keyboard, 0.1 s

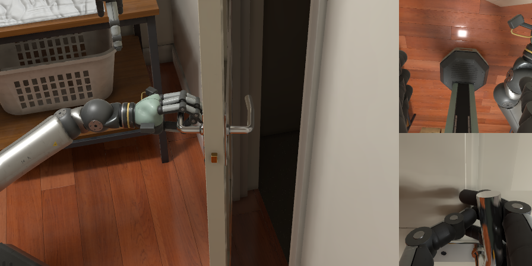R -36 975 1156, 100 2 -1, 2 -100 7, 0, tips 0 4 138, 23 3 142, 0 14 146, -23 2 142. L -232 835 1321, 0 100 0, 21 0 -98, 126, tips 0 76 145, 23 -74 147, 0 -74 147, -23 -74 147. Camera 1974, -3 66 75, 100 4 0

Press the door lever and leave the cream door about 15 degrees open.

R> a1 r2 thumb 0 -9 5 index 0 7 3 middle 0 7 3 ring 0 7 3
